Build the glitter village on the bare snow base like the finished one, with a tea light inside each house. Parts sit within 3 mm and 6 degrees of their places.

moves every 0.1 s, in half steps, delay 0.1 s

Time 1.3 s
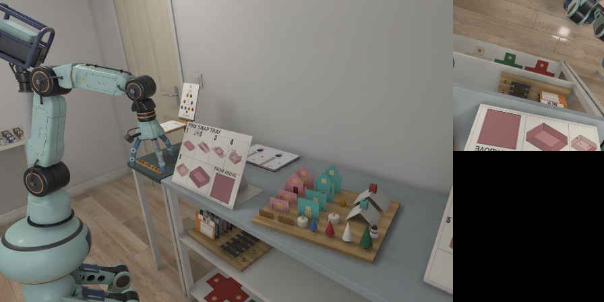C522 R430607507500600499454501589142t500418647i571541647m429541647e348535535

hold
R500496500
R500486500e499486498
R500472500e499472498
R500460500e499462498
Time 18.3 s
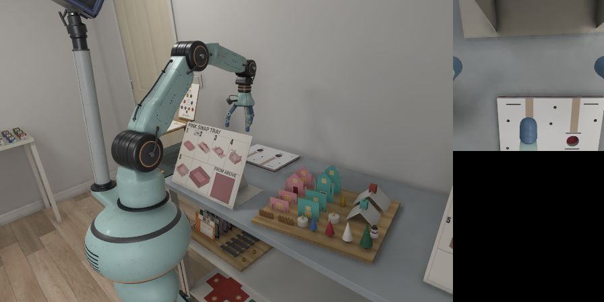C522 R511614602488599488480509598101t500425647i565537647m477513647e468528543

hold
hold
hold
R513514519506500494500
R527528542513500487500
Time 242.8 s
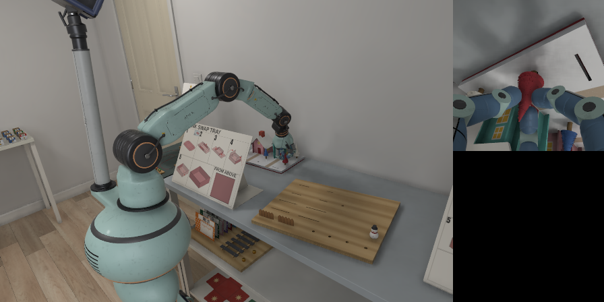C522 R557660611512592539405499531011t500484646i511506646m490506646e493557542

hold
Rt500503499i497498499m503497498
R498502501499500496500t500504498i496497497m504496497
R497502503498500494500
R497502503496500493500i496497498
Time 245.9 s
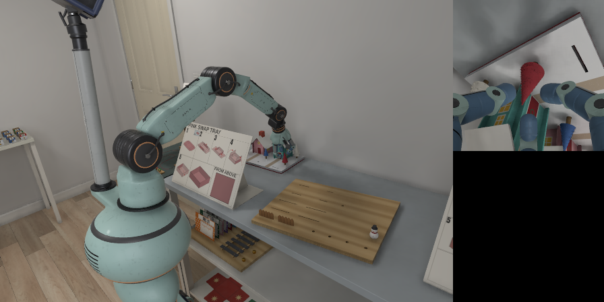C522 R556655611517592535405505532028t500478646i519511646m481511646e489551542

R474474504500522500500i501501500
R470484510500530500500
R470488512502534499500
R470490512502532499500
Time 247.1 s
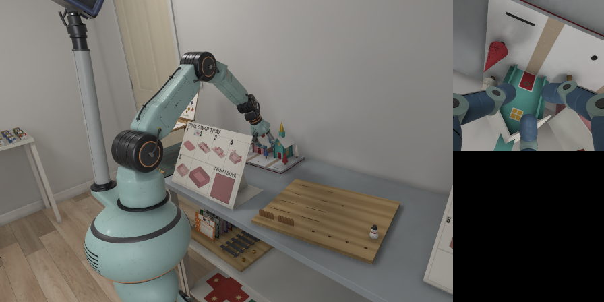C522 R540646618539589523445503583029t500478646i520512646m481511646e473538548

R484506527509532495500
R486510528509532495500
R489512531511532494500
R489512531511532494500
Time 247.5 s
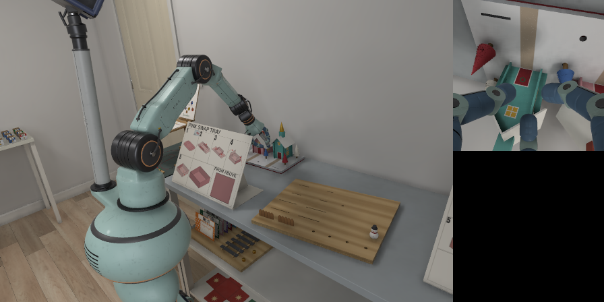C522 R536647624548586518466499594029t500478647i520512646m481511646e469541554

R489514531513532494500
R490512533513532494500
R489512531513530494500
R491512528512528492500
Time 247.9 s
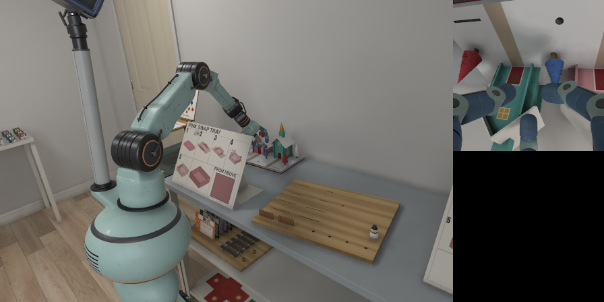C522 R535650630555582513490491599029t500478646i520512646m481511646e466548560

R493510523512522492500
R494508519509516495500
hold
R499500503502502499500
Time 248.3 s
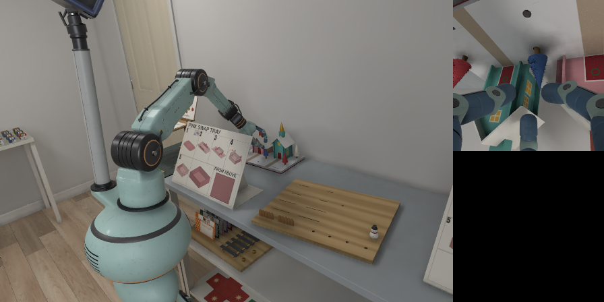C522 R533652636561579510506483598029t500478647i520512646m481511646e464554564

R500500500
hold
hold
R505512503
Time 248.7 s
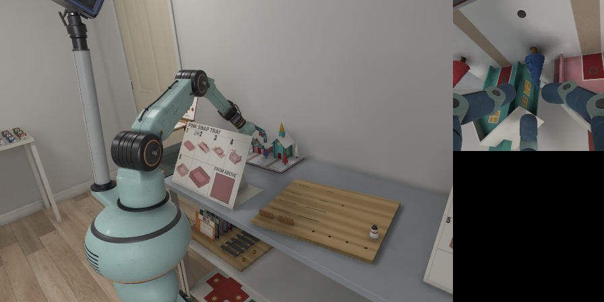C522 R533652636561578510507482598029t500478647i520512646m481511646e464555564

R510524505
R513532506500502500500
R513530508
R511528507
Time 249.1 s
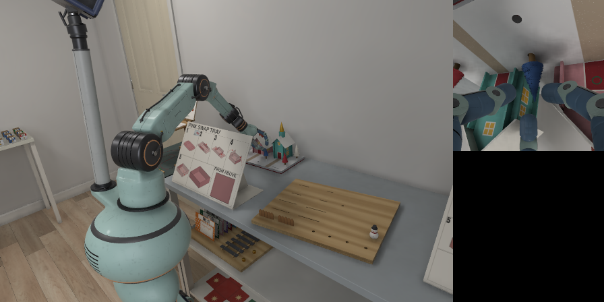C522 R535657637561578509507482598029t500478647i520512646m481511646e465559566

R508524506
R506522504
R503518503
R503510501
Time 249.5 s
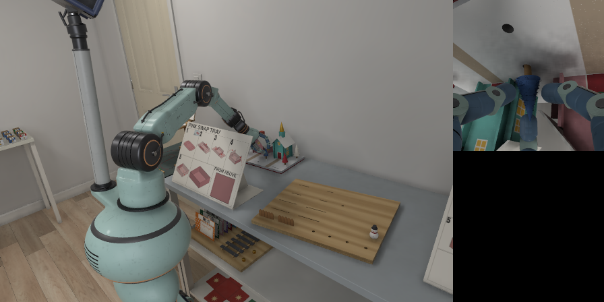C522 R537662638561578509507482598029t500478647i520512646m481511646e466565567

hold
hold
hold
R497500499t500501500i499499500m501499500
Rt500505498i494497498m506497498
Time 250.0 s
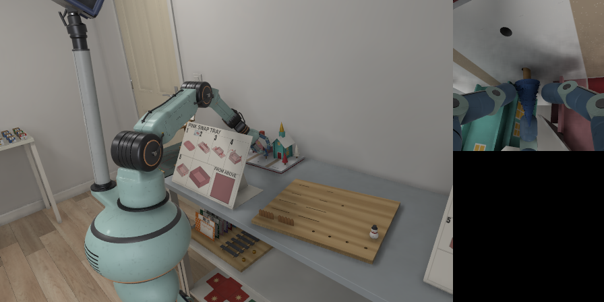C522 R537663638562578510507482598029t500478647i520512646m481511646e466567567

Rt500501500i499499500m501499500
Rt500504499i496497498m504497498
Rt500499500i500500501m500500501
Rt500503499i496498499m504498499
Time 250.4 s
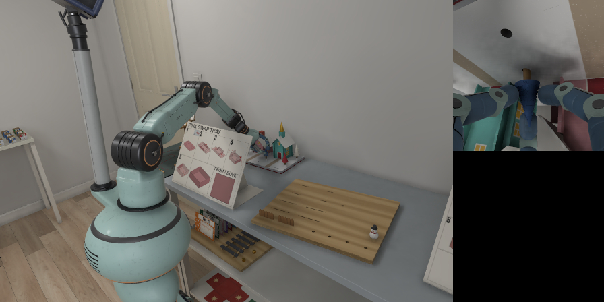C522 R537663638562578510507482598020t500481646i516509645m484509645e466566567

R499500498t500500501i501500500m500501500
R499502496t500504499i496498498m504498498
R499504496t500498501i502501501m497501501
R499504496t500498501i502501502m497501502
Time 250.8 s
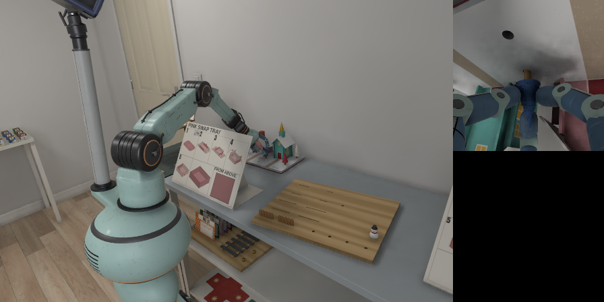C522 R536663638562578510507482598017t500483645i514508645m486508645e466566567

R499504496t500497501i503501502m497502502
R499502498m499501501
R499502498
R499504496t500501500
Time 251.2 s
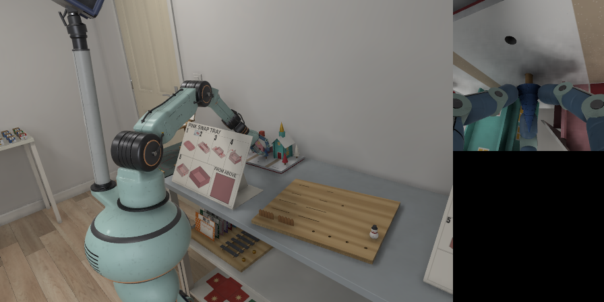C522 R536664637562578510507482598023t500480647i517509647m483510647e466566567

Rt500501500
R499502498
R499502498
hold
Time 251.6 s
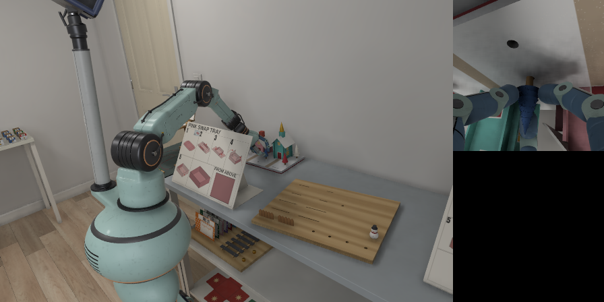C522 R536664636562578510507482598023t500481646i517510647m483510647e466565567

hold
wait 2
Rt500497500i503502500m497501500
hold
Rm498501500
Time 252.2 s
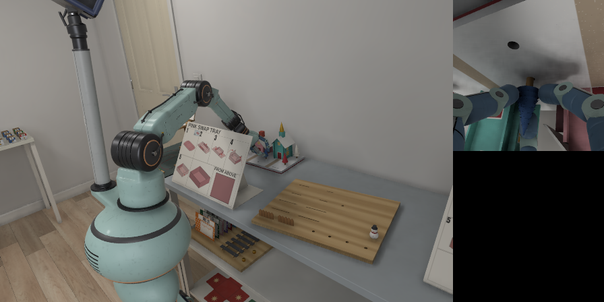C522 R536665636562578510507482598024t500480646i518510647m483510647e466565567

Rt500499500
hold
hold
R498496501
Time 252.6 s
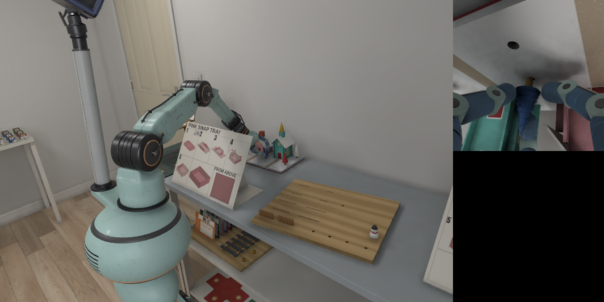C522 R536665636562578510507482598029t500478647i520511647m481511647e466565567

R496488501
R495480504
R495478504
R495478504
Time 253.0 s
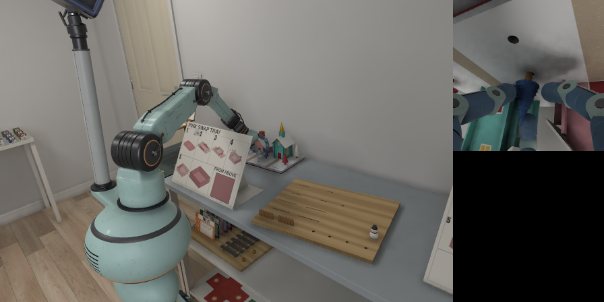C522 R535662637562578510507482598029t500478647i520511647m481511647e466564567

R494474502
R494470500
R491468497
R485462501498498501500
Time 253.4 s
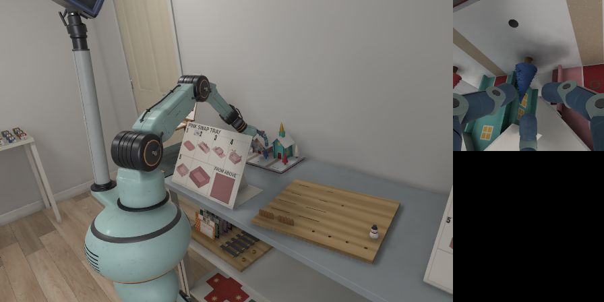C522 R534657637562578510507482598029t500478647i520511647m481511647e464560566

R479454507499494503500
R470454523498488507500
R461454542497482509500
R456462557496476512500
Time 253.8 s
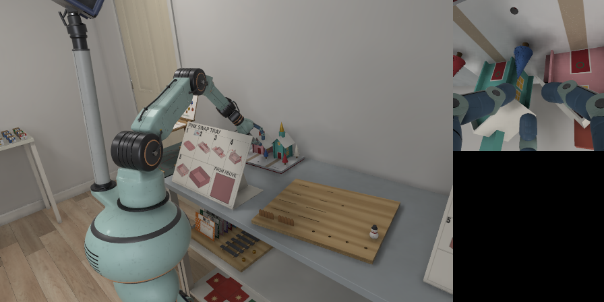C522 R529647639559580512503483599029t500478647i520511647m481511647e462553564

R450474565496472514500
R451490563496472514500
R458504556497474511500
R465512547499478509500
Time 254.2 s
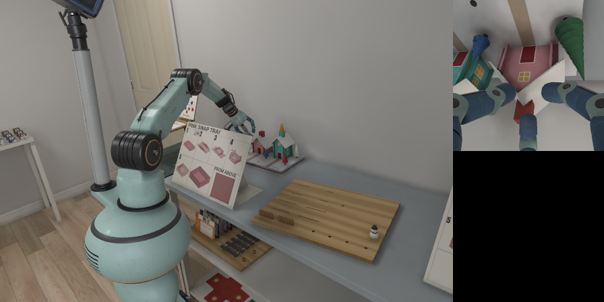C522 R519642653548585520485486598029t500478647i520511647m481511647e459554566

R471514539501482508500
R481510525502488506500
R491504511
hold
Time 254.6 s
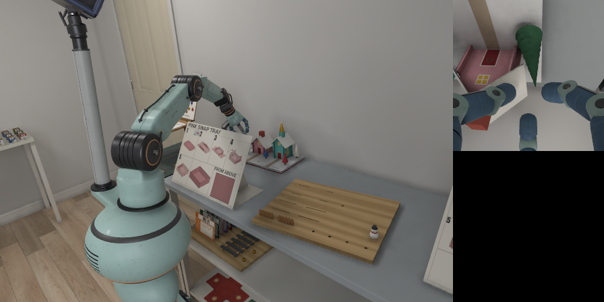C522 R512644661541588525474485595029t500478647i520511647m481511647e458560569

hold
hold
R501514497t500502499i497498499m503499499
R501528496t500505498i493496497m507496497
R501538496t500501500i498499499m502499499
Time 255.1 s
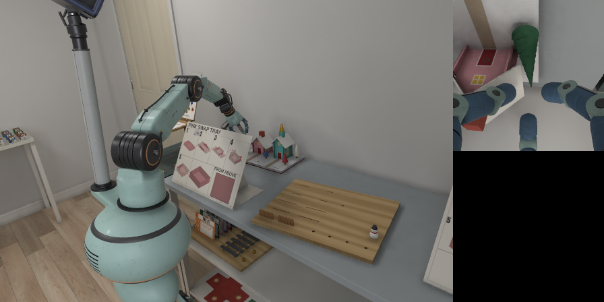C522 R512645661540588526473485595028t500478646i519511647m481511647e458561569

R501536497t500503499i496498498m504498498
R499532498t500500502i501501502m499501502
R499526496t500501500i499499500m501499500
R499522496t500504498i495497498m506497498
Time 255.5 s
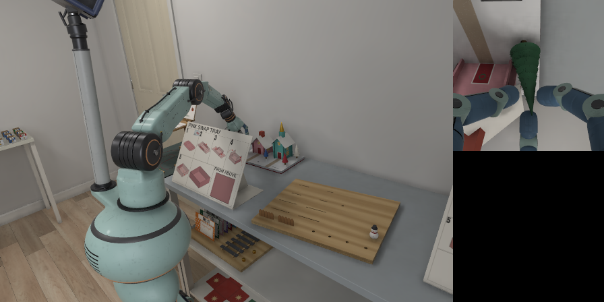C522 R512653661540588526473485595019t500481646i515509645m485509645e458564570

R501518497t500500501i501500501m499501501
R501512497
R501506496i503502502m496502502
R500504494t500499500
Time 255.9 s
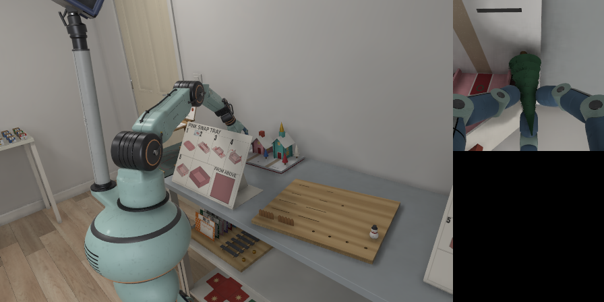C522 R512657660540588526473485595020t500482647i515509646m485509646e459566570

R500502494m499500500
R498502494
R498504494
R500504494
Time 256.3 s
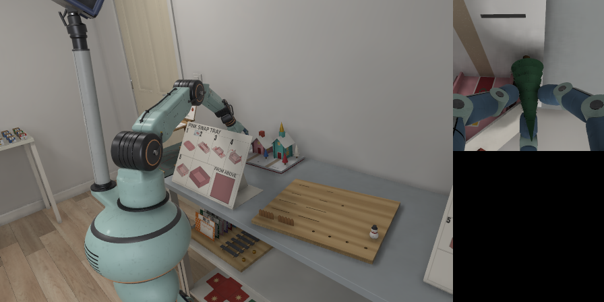C522 R512657659540588526473485595022t500481647i516510647m483510647e459564570

R500504494
R500504494
R500502494
hold
